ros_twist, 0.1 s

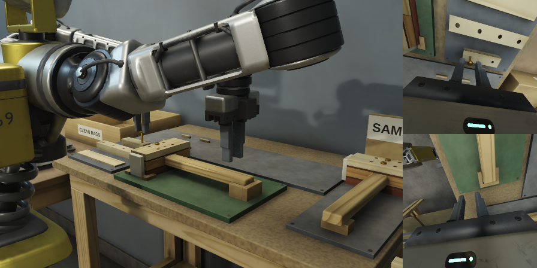R 288 -277 985, 0 0 -100, 100 -2 0, 24. L 424 168 941, 0 0 -100, 0 100 0, 25. Base. Camera -303 -725 1220, 72 65 -26, 67 -75 -1

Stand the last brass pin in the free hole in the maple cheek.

right_twist: {linear: {x: 0.000, y: 0.000, z: 0.000}, angular: {x: 0.00, y: 0.00, z: 0.00}}
right_gripper: {position: 0.024}
left_twist: {linear: {x: 0.000, y: 0.000, z: 0.000}, angular: {x: 0.00, y: 0.00, z: 0.00}}
left_gripper: {position: 0.025}
cmd_vel: {linear: {x: 0.000, y: 0.000}, angular: {z: 0.00}}
